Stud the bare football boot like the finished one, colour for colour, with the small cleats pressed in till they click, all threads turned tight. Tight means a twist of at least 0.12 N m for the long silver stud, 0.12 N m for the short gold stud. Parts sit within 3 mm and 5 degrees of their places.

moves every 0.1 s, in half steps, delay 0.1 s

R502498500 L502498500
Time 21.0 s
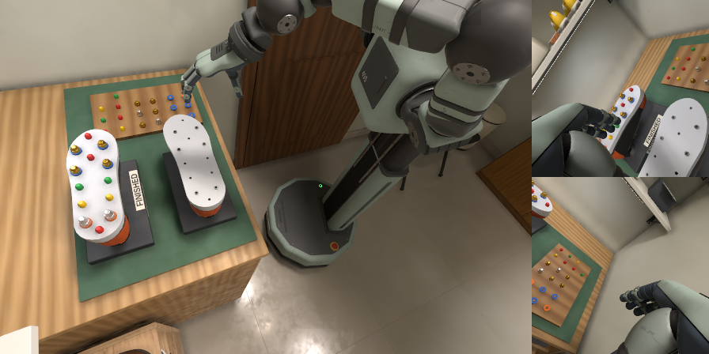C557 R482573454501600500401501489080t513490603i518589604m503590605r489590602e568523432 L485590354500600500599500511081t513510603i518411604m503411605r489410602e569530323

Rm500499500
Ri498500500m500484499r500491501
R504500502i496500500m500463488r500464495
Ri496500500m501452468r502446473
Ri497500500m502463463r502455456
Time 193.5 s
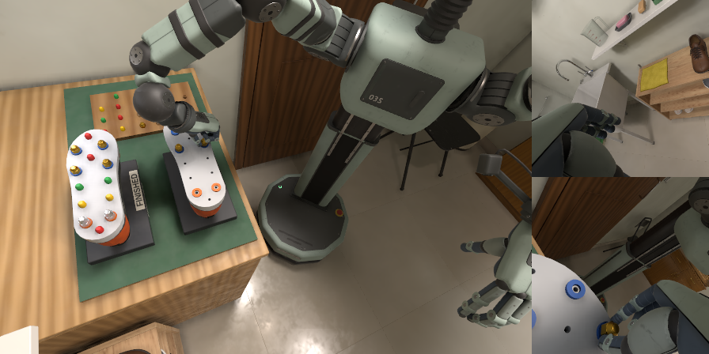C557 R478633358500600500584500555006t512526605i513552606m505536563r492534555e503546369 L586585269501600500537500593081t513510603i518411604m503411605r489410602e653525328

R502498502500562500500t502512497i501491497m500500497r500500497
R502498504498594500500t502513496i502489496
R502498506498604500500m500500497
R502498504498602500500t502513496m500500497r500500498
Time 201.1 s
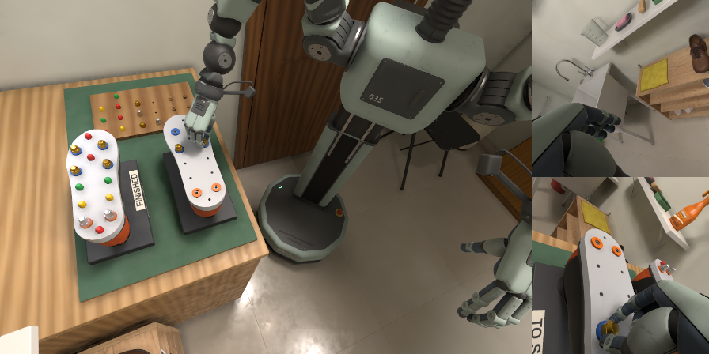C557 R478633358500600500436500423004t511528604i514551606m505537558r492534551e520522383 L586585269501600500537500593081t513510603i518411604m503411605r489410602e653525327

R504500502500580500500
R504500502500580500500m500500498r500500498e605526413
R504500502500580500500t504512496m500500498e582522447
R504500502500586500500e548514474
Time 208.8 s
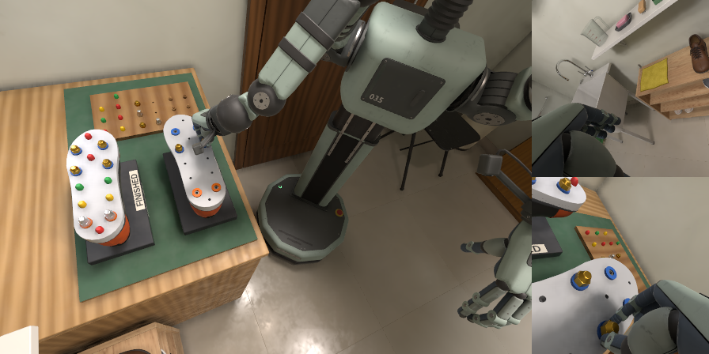C557 R478633358499600500437499578003t511529604i514551605m506538553r491537547e537531361 L586585269501600500537500593081t513510603i518411604m503411605r489410602e653525327

R502498500500512500500
R502498500500512500500
R500498500500512500500
R500498500500512500500
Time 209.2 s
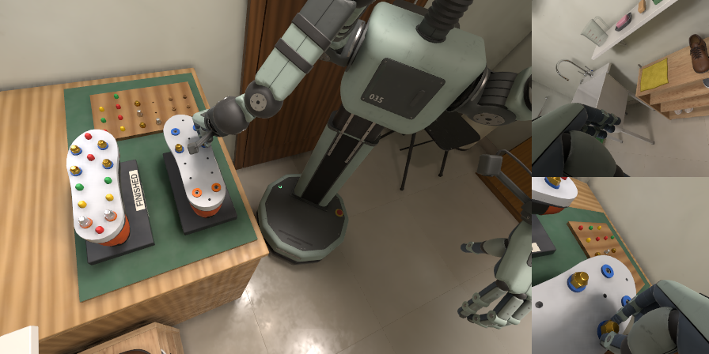C557 R478633358499600501444499583003t512529604i513551605m506538553r491537547e535532361 L586585269501600500537500593081t513510603i518411604m503411605r489410602e653525327

R502496500498508500500
hold
R500498500
hold
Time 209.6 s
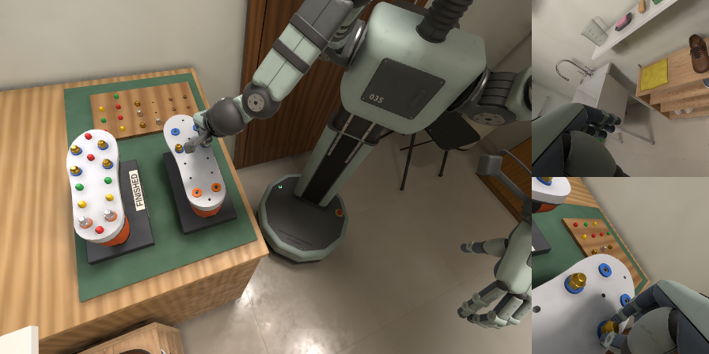C557 R478633358499600500447499585003t512528604i513551605m506538553r491537547e535532361 L586585269501600500537500593081t513510603i518411604m503411605r489410602e653525327

hold
R500498498500506500500
R500498498500510500500
R500498500500512500500
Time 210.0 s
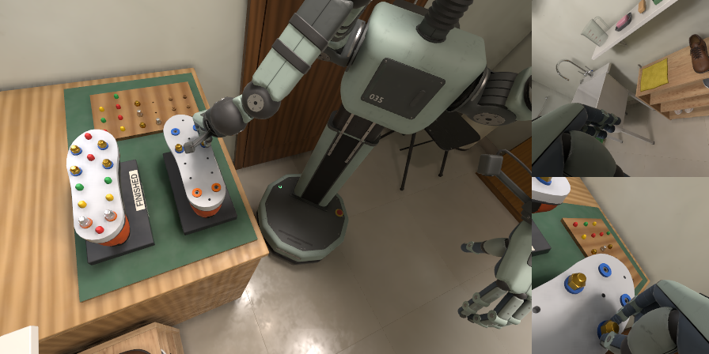C557 R478633358499600501448499586003t512529604i513551605m506538553r491537547e534533361 L586585269501600500537500593081t513510603i518411604m503411605r489410602e653525327

R500498500498512500500
R500498500498512500500
R500498500500512500500
R500498500500512500500
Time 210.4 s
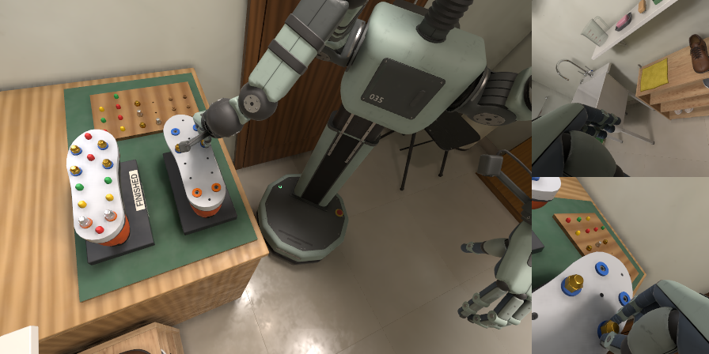C557 R478633358499600500455499589003t512528604i513551605m506538553r491537547e533533361 L586585269501600500537500593081t513510603i518411604m503411605r489410602e653525327

R500498500500512500500
R500498500500512500500
R500498500498510500500
hold
